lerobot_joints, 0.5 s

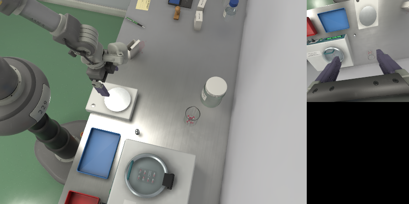R joints -14 15 -2 124 -3 31 14, 441 80 462, 18 0 -98, 0 100 0, 94. Torso joints 482. Camera 689 -323 1319, -9 39 -92, 97 24 1
{"j1.pos": -14.1, "j2.pos": 15.0, "j3.pos": -2.3, "j4.pos": 123.8, "j5.pos": -2.6, "j6.pos": 31.3, "j7.pos": 13.9, "grip.pos": 100, "t1.pos": 482.5}

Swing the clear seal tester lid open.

{"j1.pos": 10.4, "j2.pos": 28.7, "j3.pos": 5.1, "j4.pos": 128.3, "j5.pos": -0.7, "j6.pos": 0.6, "j7.pos": -6.0, "grip.pos": 100, "t1.pos": 482.5}
